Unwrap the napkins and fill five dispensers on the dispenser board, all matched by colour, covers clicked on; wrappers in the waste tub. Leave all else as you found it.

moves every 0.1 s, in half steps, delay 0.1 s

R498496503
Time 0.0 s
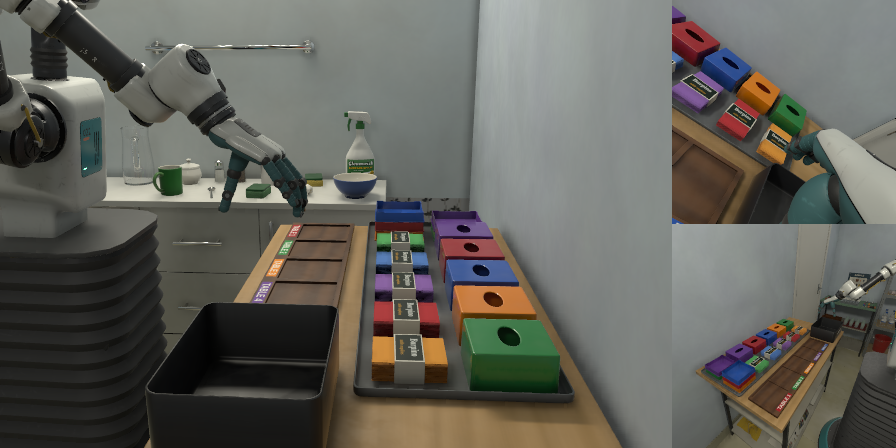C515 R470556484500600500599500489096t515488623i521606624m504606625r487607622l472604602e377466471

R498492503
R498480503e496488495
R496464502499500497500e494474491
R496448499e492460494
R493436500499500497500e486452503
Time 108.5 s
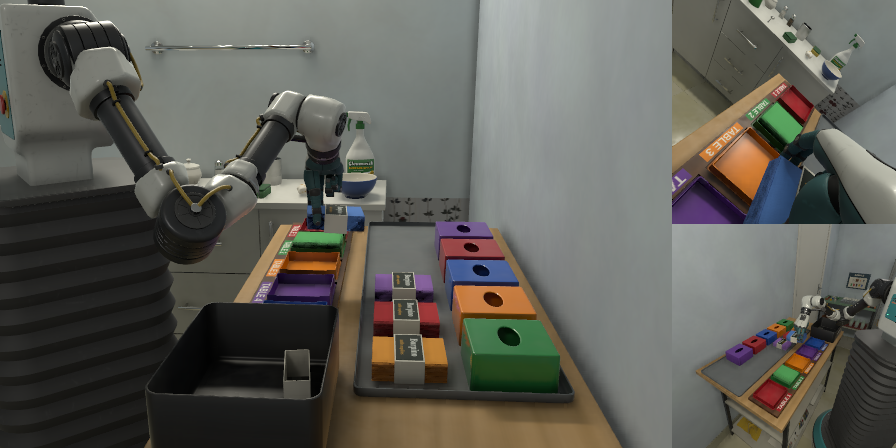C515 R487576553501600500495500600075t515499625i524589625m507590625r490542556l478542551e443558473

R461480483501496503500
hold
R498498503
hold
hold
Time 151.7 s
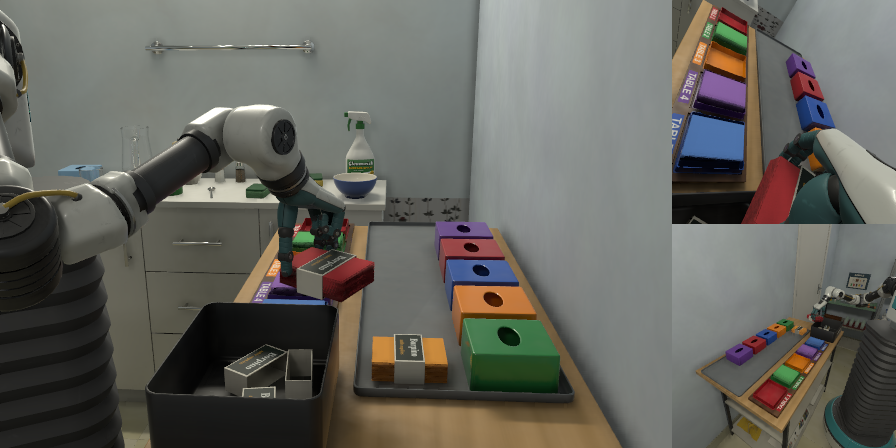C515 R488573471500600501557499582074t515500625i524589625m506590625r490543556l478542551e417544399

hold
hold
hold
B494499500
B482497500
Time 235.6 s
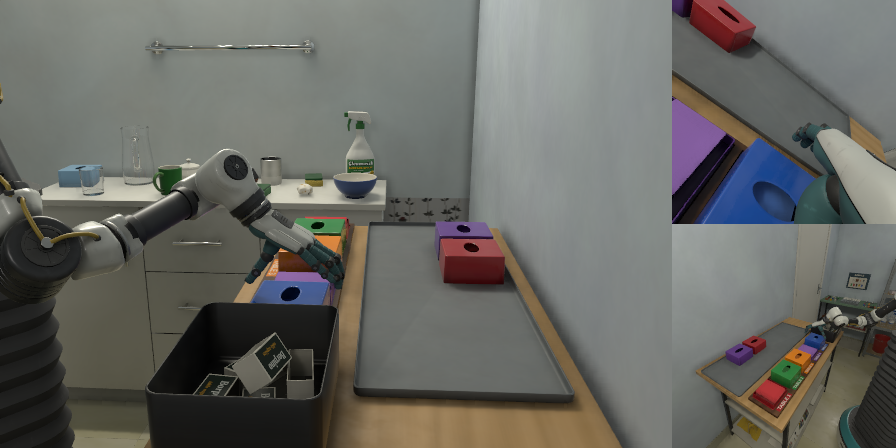C515 R482595505501600503600499492096t515469612i521624612m504624613r487625609l471617592e398565451

R605486537497500501500
R611494539497500501500
R610498537497498501500
R605496534
R589498528498500499500
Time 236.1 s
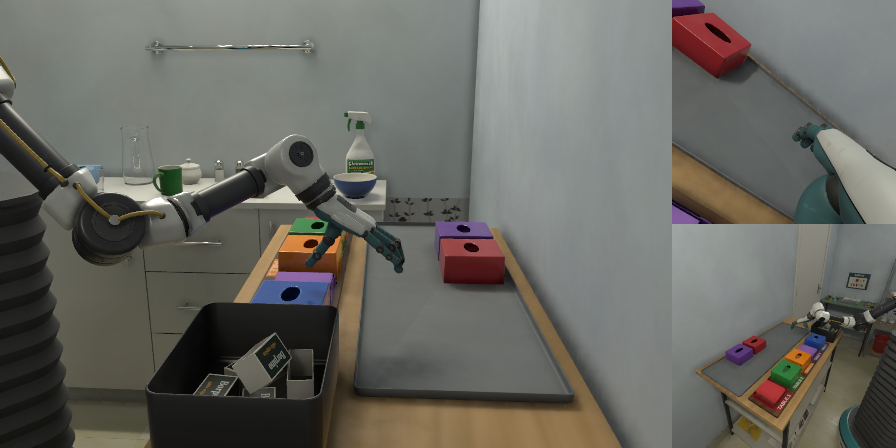C515 R510592514499600501600501492096t515469612i521624612m504624613r487625609l471620589e413563477

R569498522497500498500
R539496514
R513496506
hold
hold
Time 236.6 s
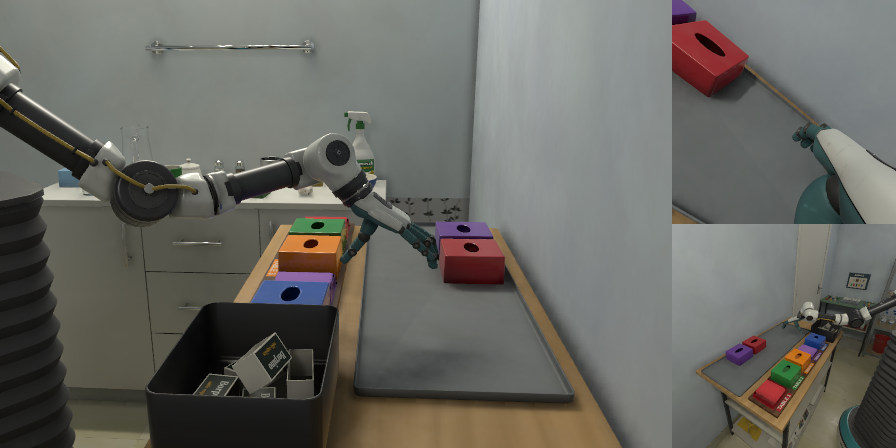C515 R522592518499600500600501493096t515469612i521624612m504624613r487625609l471620589e422553493

hold
hold
B501500500
B505500500
B512501500
B519501500
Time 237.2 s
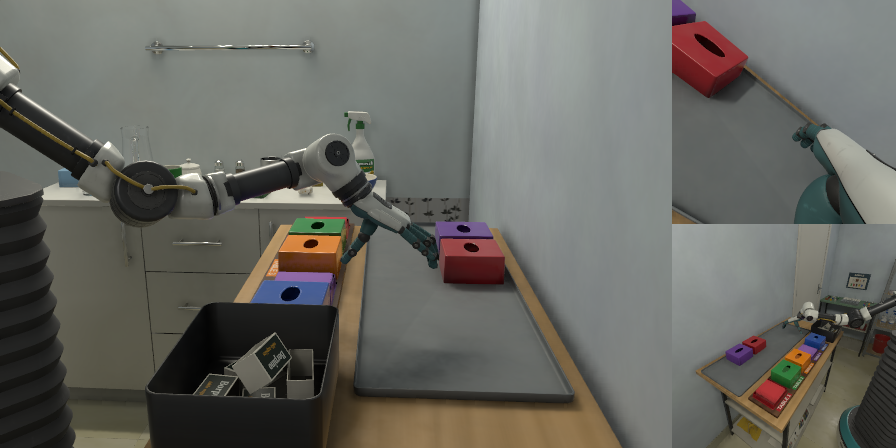C515 R522592518500600500600500492096t515469612i521624612m504624613r487625609l471620589e422553494

B526501500
B532501500
B537502500
B541502500
B544502501
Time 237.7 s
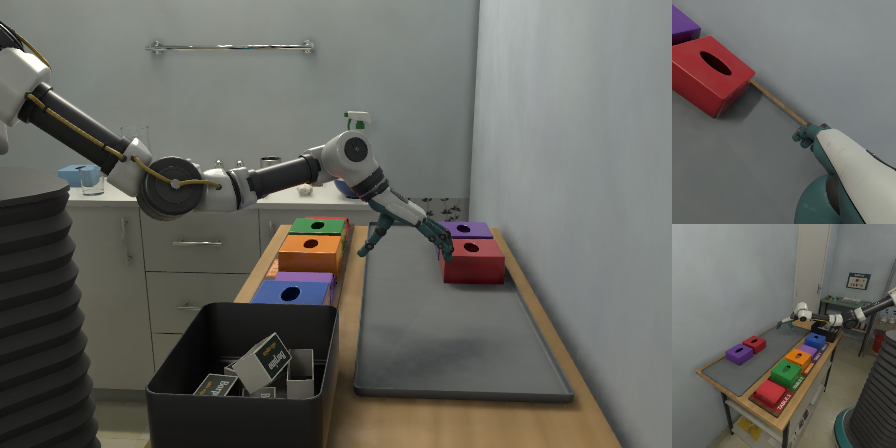C515 R532592528500600500600500492096t515469612i521624612m504624613r487625609l471620589e432553504

B547503501
B549503500
B551503500
B550502500
B548502501
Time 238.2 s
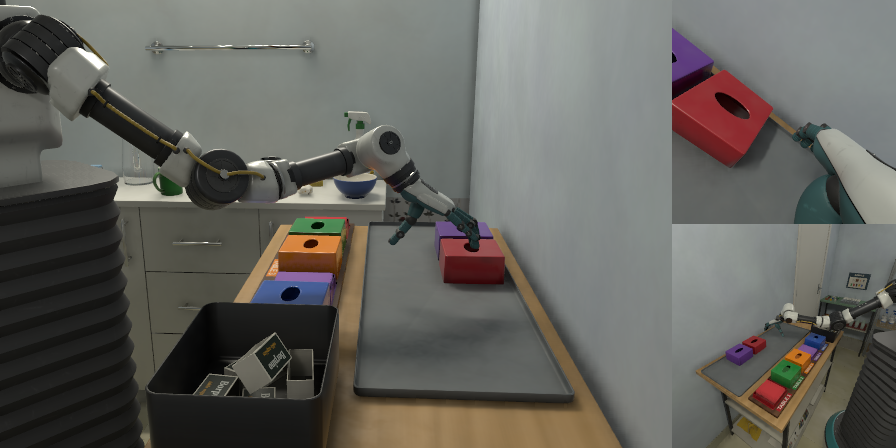C515 R548592547500600500600500493096t515469612i521624612m504624613r487625609l471620589e448553522

B547502500
B544502500
B540502500
B535502501
B529502500
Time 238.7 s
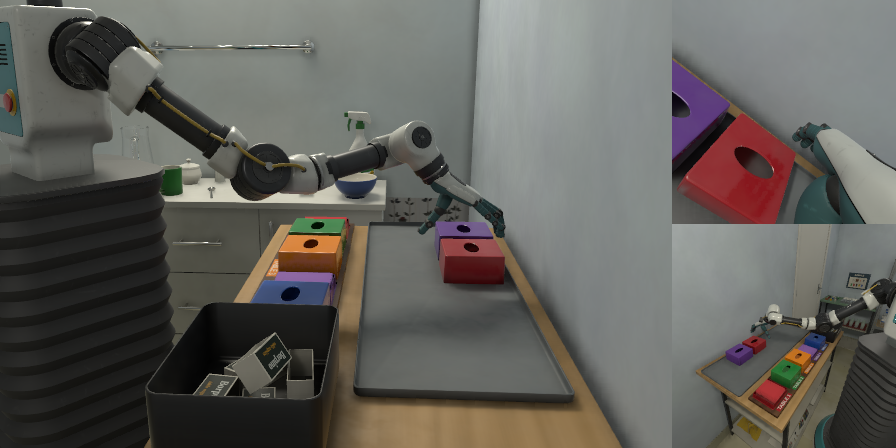C515 R565592565500600500600500493096t515469612i521624612m504624613r487625609l471620589e464553539

B523501500
B517501500
B511500500
hold
hold
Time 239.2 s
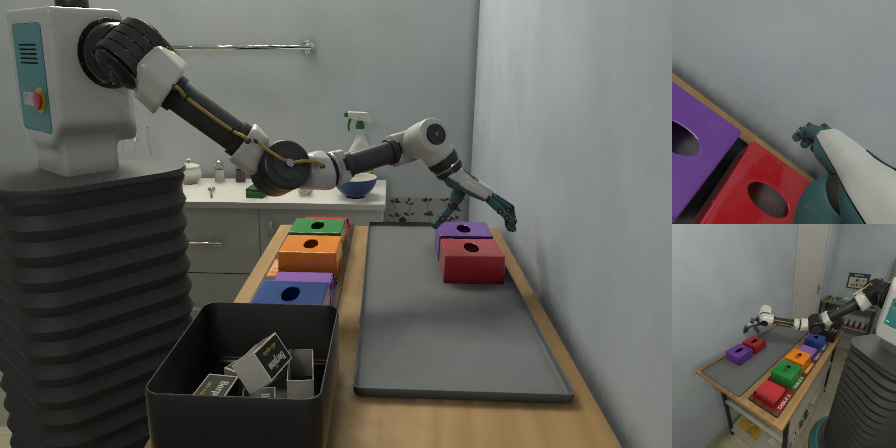C515 R572592573500600500600500493096t515469612i521624612m504624613r487625609l471620589e471554547

hold
hold
hold
hold
hold
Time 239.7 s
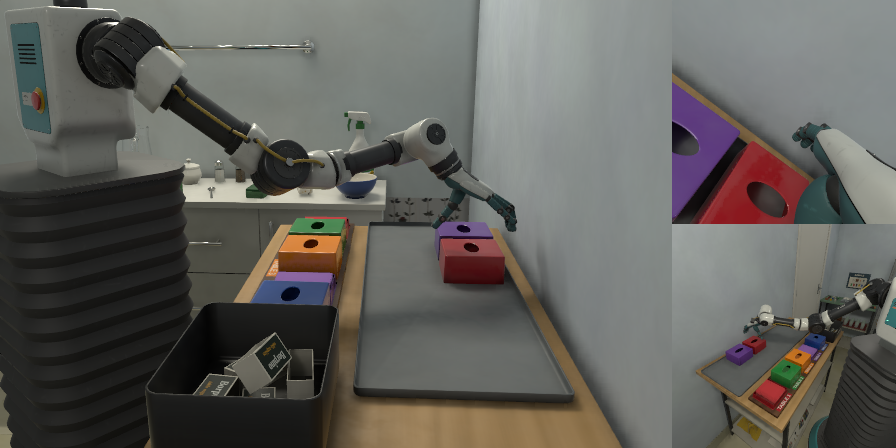C515 R572592573500600500600500493096t515469612i521624612m504624613r487625609l471620589e471553548

hold
hold
R492512497t500499498i500501499m500501499r500501499l500501499
R491530496
R492540497t500500499
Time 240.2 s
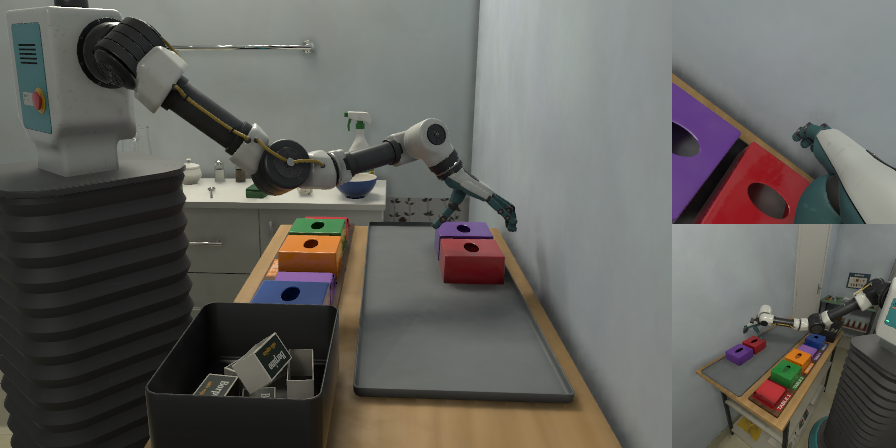C515 R572593573500600500600500493096t516468612i521624612m504624613r487625609l471620589e471554548

R495538497
R496534499
R496528499
R497514501501500498500
hold
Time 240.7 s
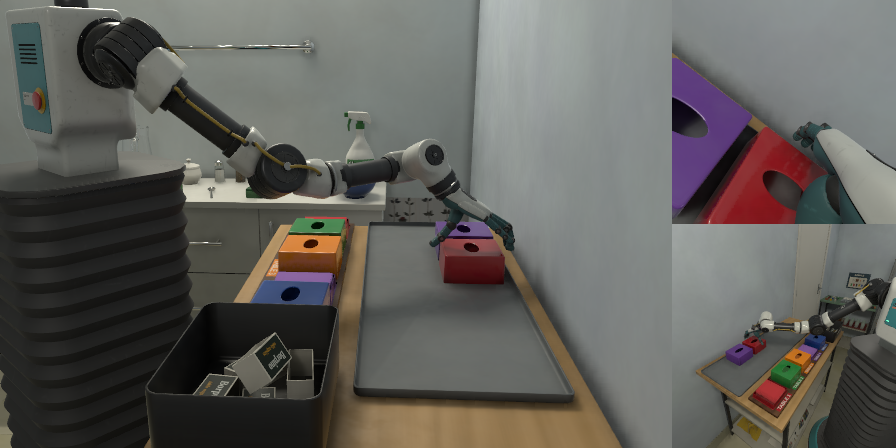C515 R571604572500600500600500493096t516468611i521625611m504625612r487626608l471621588e470555549

hold
hold
Rt500504503i500495504m500495505r500494505l501494506
Rt500510507i500489508m500489509r500488509l501489510
Rt499511507i500489508m500488508r500488509l501489510
Ri500489508m500487508r500487508l501489508
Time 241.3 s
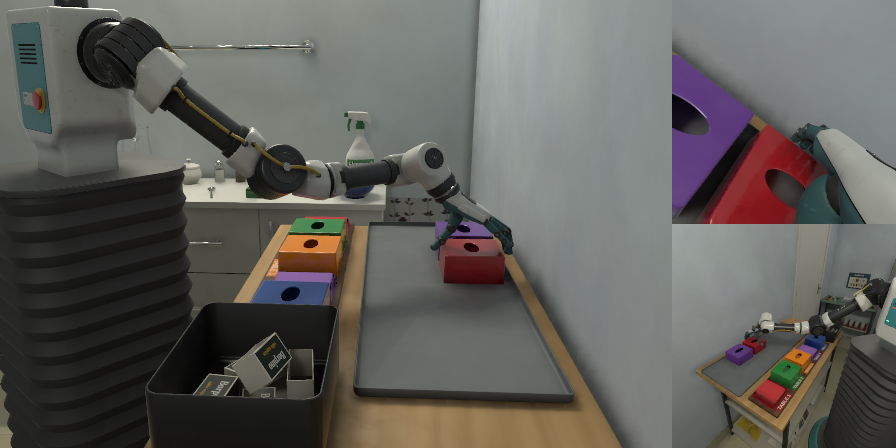C515 R571604572500600500600500493096t515472614i521620615m504621617r487621613l471616594e469556548

Rt500502502i500496503m500497501r500495503l500497502
Rt500503501i500497500m500499499
Rt501515505i500492501m500498498
Rt501524507i500489502m500495500
R497492501i500489503m500494501r501497501
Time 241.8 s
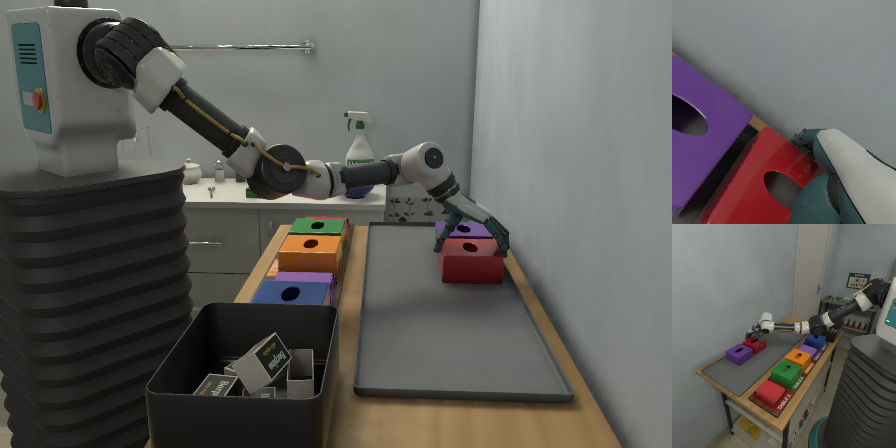C515 R571604572501600500600499493096t516478618i521613619m504613621r487613619l472608599e469556548

R497464501t499525506i500482507m501487505r501494502l500495503
R497432501t498525506
R494408501
R484406506m500488502
R455424520500502500500
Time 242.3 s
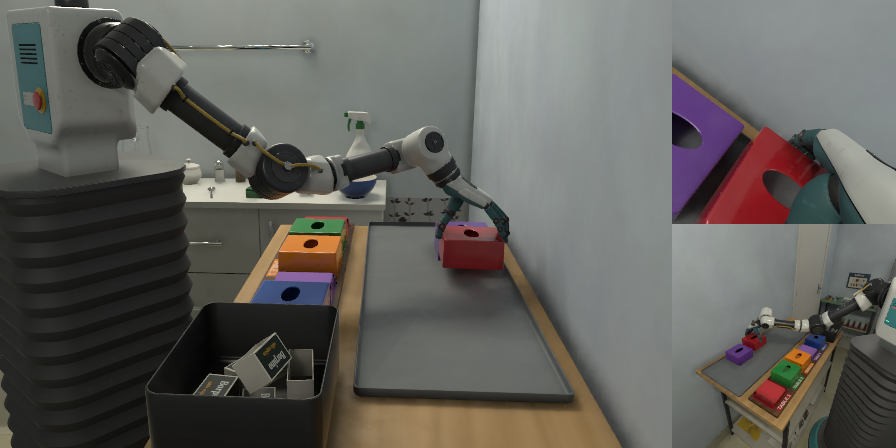C515 R571594572500600500600500493096t516480619i521613620m504612623r488612619l472604602e470555547

R424450538
R401476551
R393486556
R390492556
R394494554
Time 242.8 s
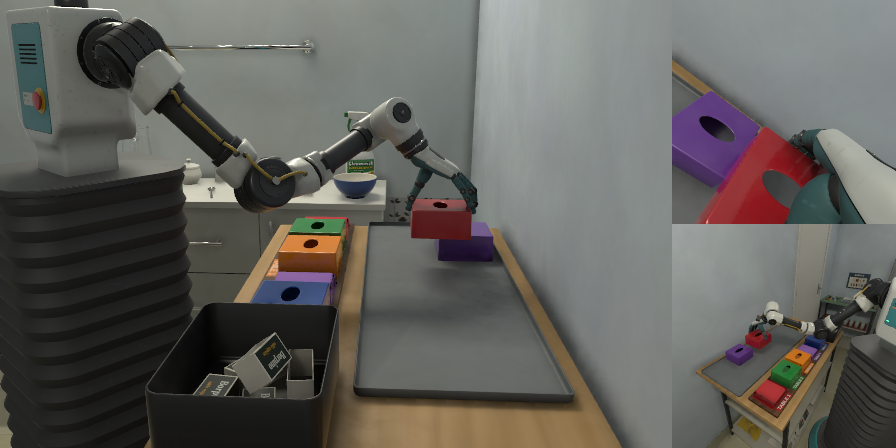C515 R553582582501600500600499492096t517480619i521613620m504612623r488612619l472604602e462563546

R409494545501502503500
R432496534t497525505r500495502
R462496520
R484498509
Rt497525505m501488502r501493502
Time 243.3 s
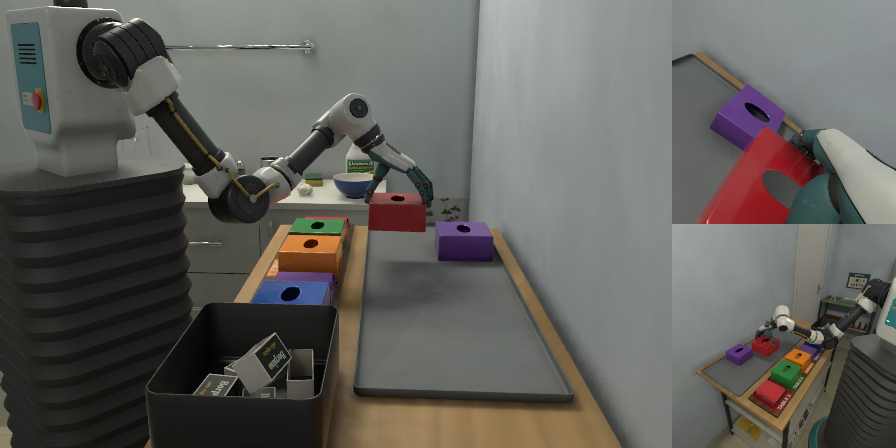C515 R533582592500600500600500491096t516481619i521613620m504612623r487612619l472604602e450570554

hold
hold
hold
R494496501
hold
hold
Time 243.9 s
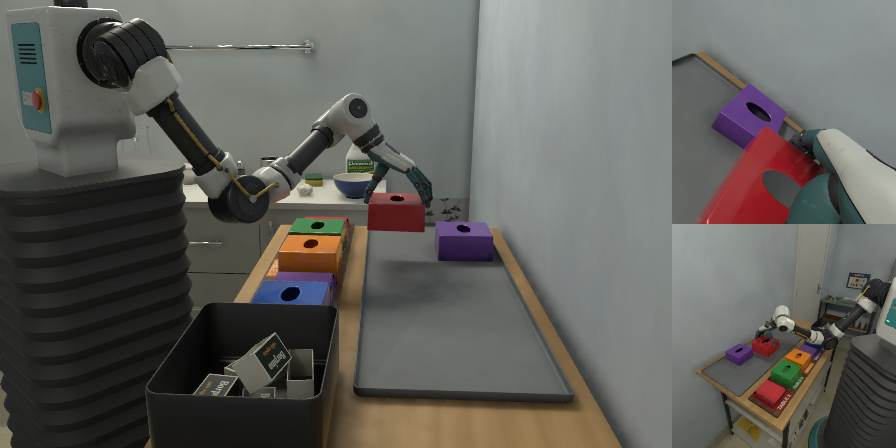C515 R533582593500600500600500491096t516481619i521614620m504612623r488612619l472604602e450570554

R497496501t496524505i499482505
hold
hold
B500503500
B501511500
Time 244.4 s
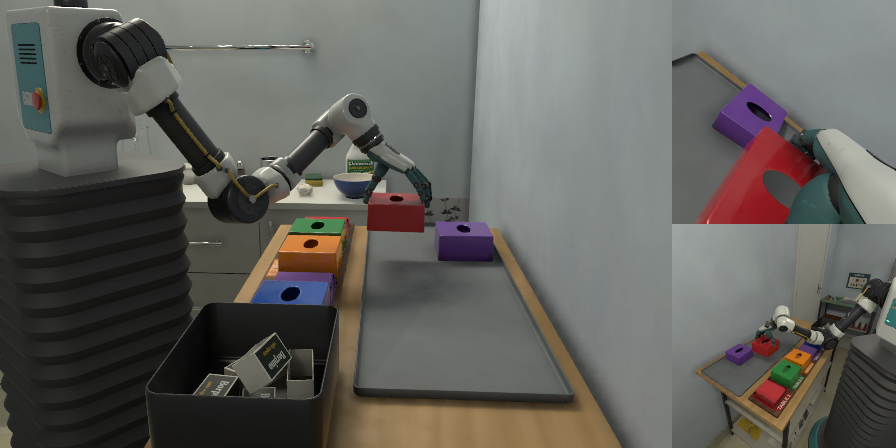C515 R533582593500600500600500491096t516480619i521613620m504612623r488612619l472604602e450570555

B503524500
B505537500
B507548500
B508557499
R498496503498500499500 B509563499
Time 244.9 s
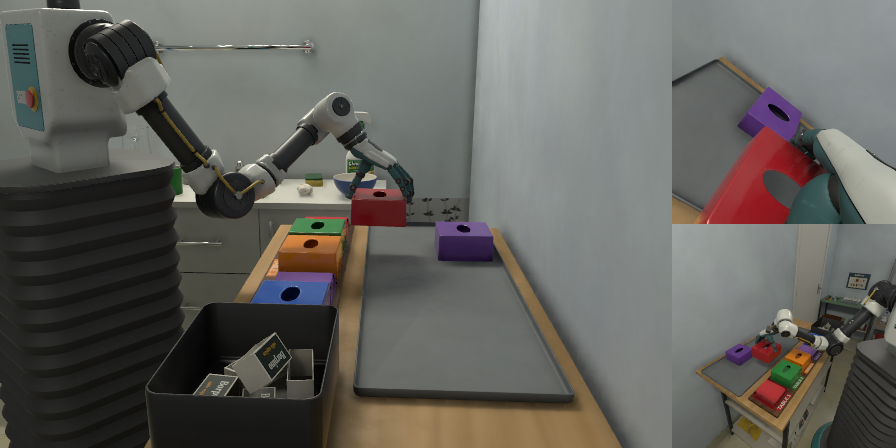C515 R522581606500600501600500491096t516480619i521613620m504612623r488612619l472604602e441571567

B509566499
B509567500
B508564500
B508559500
B507552499
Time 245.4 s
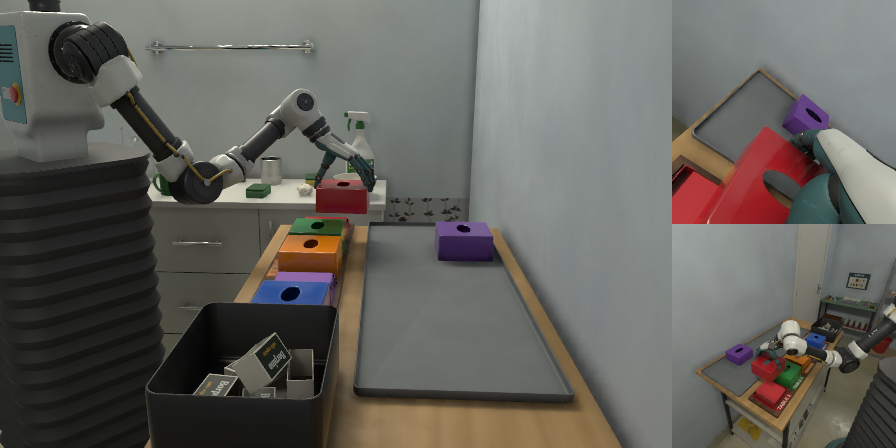C515 R502582633500600500600500491096t516480619i521613620m504612623r488612619l472604602e421570593

B506542499
B504531500
Rt496523505r500492502 B502518500
hold
hold
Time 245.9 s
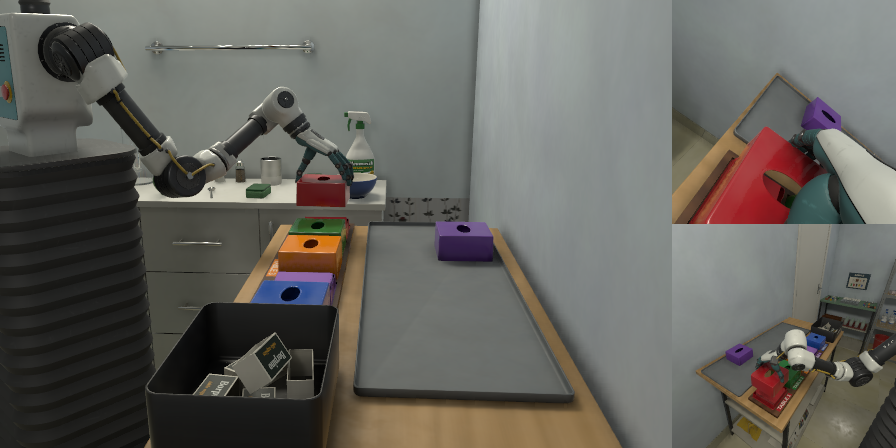C515 R491581647500600500600500490096t516480619i521613620m504612623r487612619l472604602e409570608

hold
hold
hold
hold
hold
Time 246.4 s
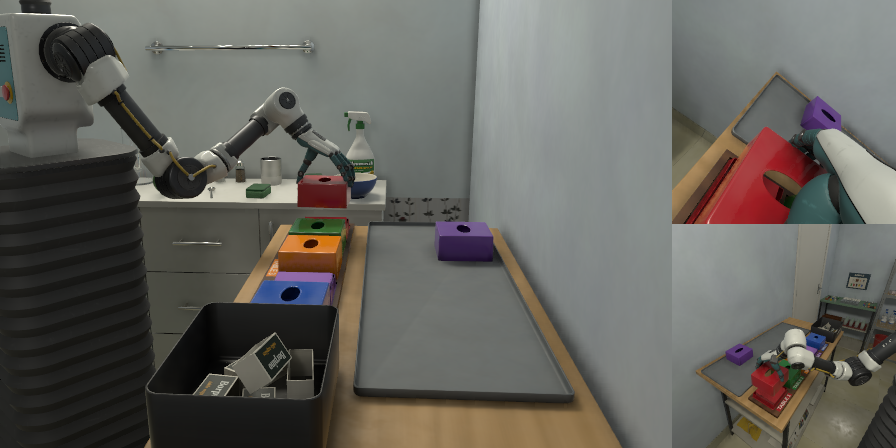C515 R492582646500600500600500490096t516480619i521613620m504612623r487612619l472604602e408570608

hold
hold
R505516496504498508500
R512536496507494514500
R511552495507496512500
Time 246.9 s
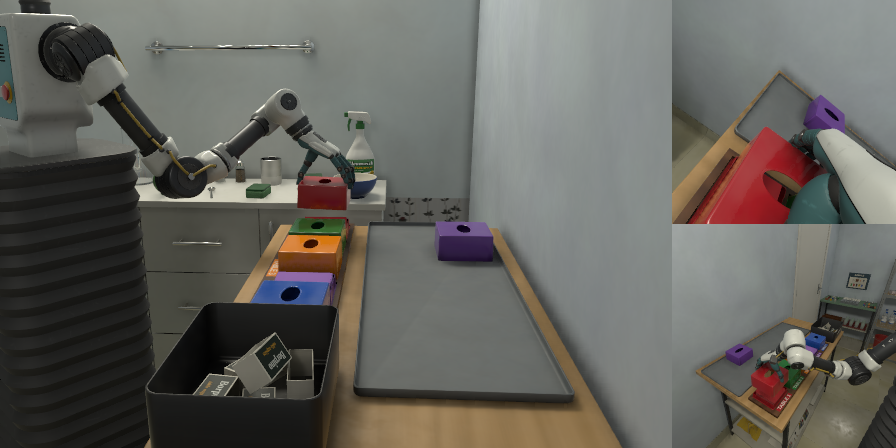C515 R493584646496600502600504491096t516480619i521613620m504612623r487612619l472604602e409570608

R504552498504498505500
R497534501
R496510502
hold
hold
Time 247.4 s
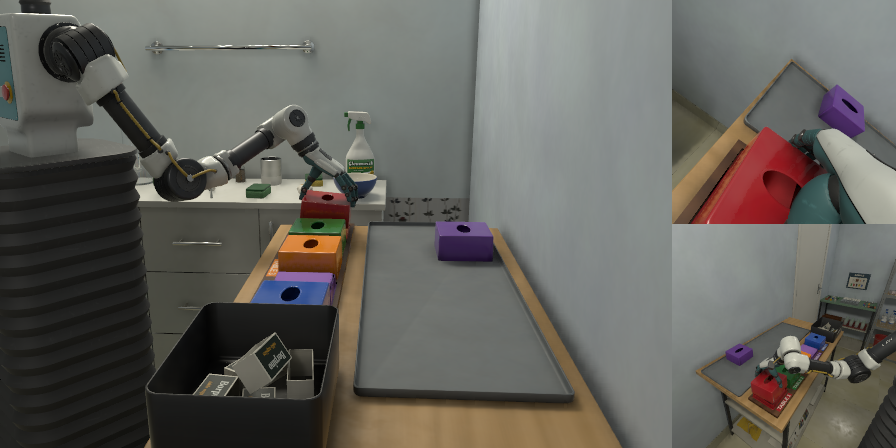C515 R494593646492600504599508493096t516480619i521613620m504612623r487612619l472604602e409571604

hold
Rt495522504
R498496499
hold
R498496499
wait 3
R494508501
R493518503
R490516501t497521504m501487502
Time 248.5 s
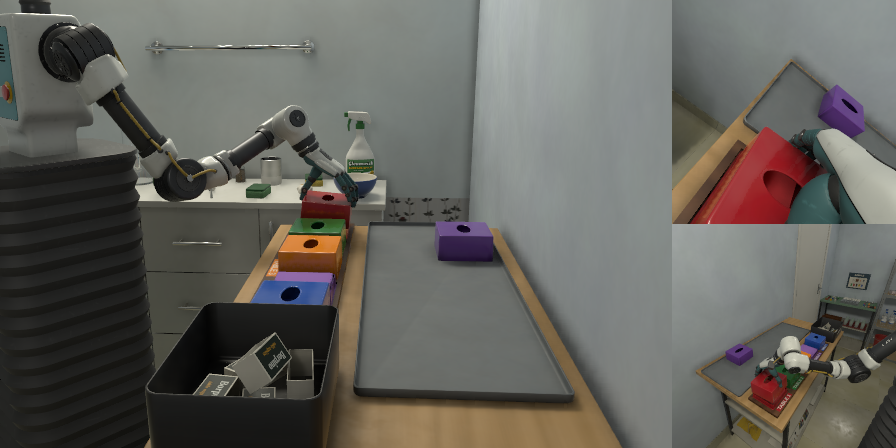C515 R494594645493600504599508493096t515481619i521613620m504613623r487612619l472604602e409571604

R490506501499500497500
R486502503499500490500
R483506503499500483500
R487512501497500486500
R496516499
